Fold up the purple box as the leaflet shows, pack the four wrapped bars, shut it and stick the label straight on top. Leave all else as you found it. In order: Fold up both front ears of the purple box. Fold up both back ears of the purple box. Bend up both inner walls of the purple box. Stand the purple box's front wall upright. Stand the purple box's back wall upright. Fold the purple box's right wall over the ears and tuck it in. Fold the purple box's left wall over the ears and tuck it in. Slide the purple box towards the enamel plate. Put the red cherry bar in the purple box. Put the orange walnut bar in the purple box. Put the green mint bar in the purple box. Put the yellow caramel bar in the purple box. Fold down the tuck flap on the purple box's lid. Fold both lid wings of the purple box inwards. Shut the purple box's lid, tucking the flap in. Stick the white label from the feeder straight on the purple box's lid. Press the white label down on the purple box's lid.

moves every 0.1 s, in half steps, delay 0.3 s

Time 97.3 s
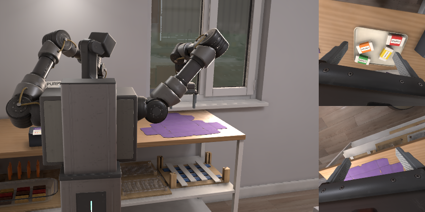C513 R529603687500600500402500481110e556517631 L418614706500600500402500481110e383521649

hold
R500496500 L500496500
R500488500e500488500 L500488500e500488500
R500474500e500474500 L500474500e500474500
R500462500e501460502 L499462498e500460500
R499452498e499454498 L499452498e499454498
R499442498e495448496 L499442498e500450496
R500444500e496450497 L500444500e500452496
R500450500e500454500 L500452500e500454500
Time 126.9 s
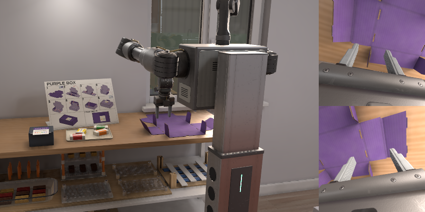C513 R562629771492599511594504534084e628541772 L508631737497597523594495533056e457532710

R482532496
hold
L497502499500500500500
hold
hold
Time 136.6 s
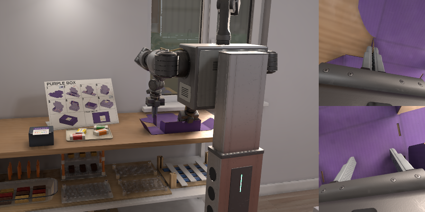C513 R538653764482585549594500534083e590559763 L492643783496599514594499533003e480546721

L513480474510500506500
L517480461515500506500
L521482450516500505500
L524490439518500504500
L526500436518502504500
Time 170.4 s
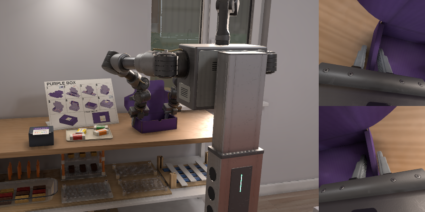C513 R514646784479589541589500546026e582556759 L464647758480589540589499545026e440548698

R529416498486434487500 L422484436498506501500
R533420511486416487500 L392510427497508499500
R531420515487408493500 L388512429497508499500
R533426528488406500500 L389512426499508498500
R532434542489406506500e563452511 L394508426500508500500e438524370
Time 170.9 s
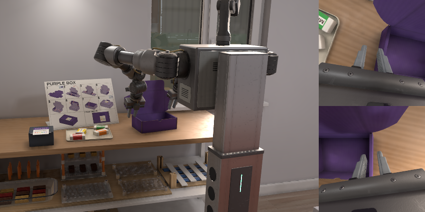C513 R519625781474592529572498569026e591540765 L456634748481589541590500543026e432537689

R523444558493408513500 L391510425498508501500
R509456566496410518500 L392510427498508501540
R490478569500416521500 L397512433499508498540
R475494566502422524500 L402510437499506498540
R475500546503444521500 L402510437499506498540
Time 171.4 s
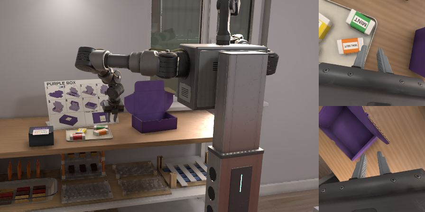C513 R526608791461592496502505600026e607526769 L429636729484590541593500537026e415540657

R486498524502470512500 L397510431500508500540
L395508428500508500540
L393506424498508501529
L419504444498506501500
L458504473
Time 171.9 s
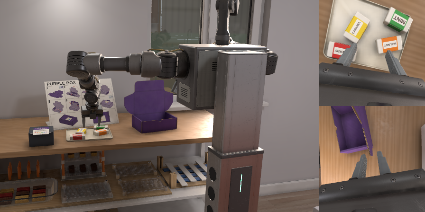C513 R521606802455586476455501589026e595531766 L404639712487590541595499530078e411543632

hold
L501500502
hold
hold
hold
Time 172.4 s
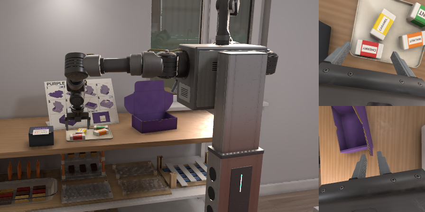C513 R521606802454586476456501590026e595531766 L391640703489591541596500527100e411544623

R502500499 L501500497
R502500499 L501498497
hold
R501498497
hold
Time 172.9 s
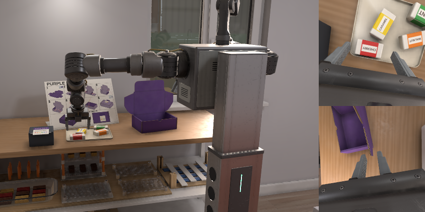C513 R522606802454586477456501590026e595531766 L391640702489591541596500527100e411544622

hold
L496528502500498500496
L495554503
L496564500500498500500
L498548501
